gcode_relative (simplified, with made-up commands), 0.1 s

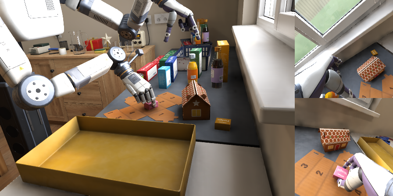R 474 41 29, 21 23 -95, 74 -67 0, 20, tips 15 22 124, 15 68 126, 6 45 63, -10 43 55, -22 42 50. L 602 106 263, 0 0 -100, -100 0 0, 72, tips 15 12 123, 15 -105 124, 6 -44 74, -10 -40 67, -21 -39 59. Base. Camera 677 -716 369, -25 89 -38, 97 23 -9

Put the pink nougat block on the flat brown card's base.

T1 G91 G1 X-0.3 Y-0.1 Z-0.5 A-0.1 B0.0 C-0.5 S4.5
T2 G91 G1 X0.0 Y0.0 Z0.0 A0.0 B0.0 C0.0 S71.7
